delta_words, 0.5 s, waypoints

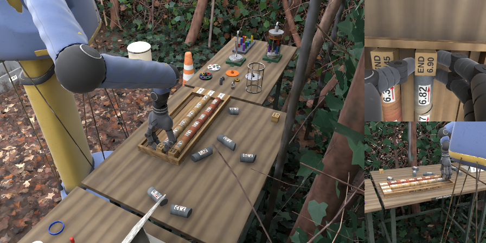R -125 907 1013, -5 100 -5, -86 -2 51, 26, tips 0 -24 175, 15 24 177, -15 24 177. Base. Camera 953, -2 61 79, 100 4 0

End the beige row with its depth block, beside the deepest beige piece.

R left 1 near 1 open 6t500497501i500504500m500504500 B500500500
